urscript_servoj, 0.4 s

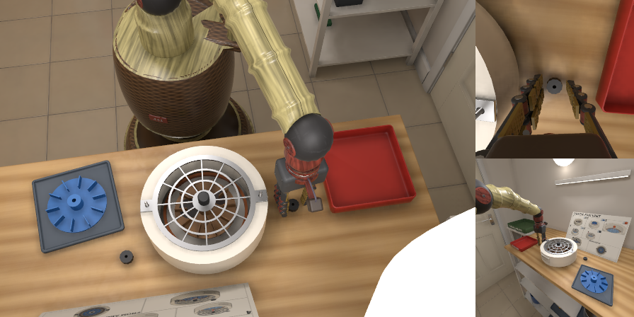R joints -44 22 21 71 0 66 -167, 505 469 32, 0 1 -100, -52 85 1, 40. Torso joints 26. Camera 942 459 1025, -45 -12 -88, -25 97 0
servoj([-0.7755, 0.3766, 0.3669, 1.2396, 0.0065, 1.1483, -2.9146])
rq_move(178)
set_torso([0.026])

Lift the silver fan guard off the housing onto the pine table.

servoj([-0.7745, 0.3648, 0.3002, 1.1818, 0.0061, 1.2841, -2.9148])
